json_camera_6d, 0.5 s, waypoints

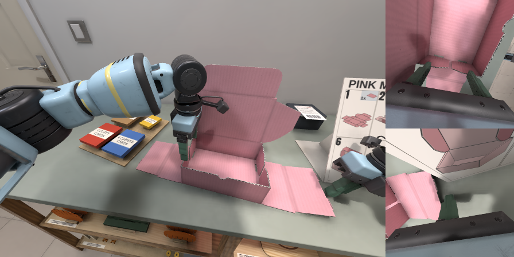R 378 170 376, -25 72 64, 93 36 -4, 0. L -10 49 425, 1 79 61, -27 59 -76, 87. Base. Camera 381, 0 -80 -60
{"right": {"position": [0.378, 0.170, 0.376], "rotation": [0.265, -0.588, 0.765, 0.931, 0.362, -0.044], "gripper": 0.000}, "left": {"position": [-0.010, 0.049, 0.425], "rotation": [0.962, 0.162, -0.218, -0.271, 0.588, -0.762], "gripper": 0.087}, "base": [0.000, 0.000, 0.000]}

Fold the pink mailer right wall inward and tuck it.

{"right": {"position": [0.347, 0.134, 0.362], "rotation": [0.263, -0.584, 0.768, 0.834, 0.537, 0.123], "gripper": 0.036}, "left": {"position": [-0.010, 0.060, 0.432], "rotation": [0.963, 0.163, -0.216, -0.270, 0.590, -0.761], "gripper": 0.088}, "base": [0.000, 0.000, -0.001]}
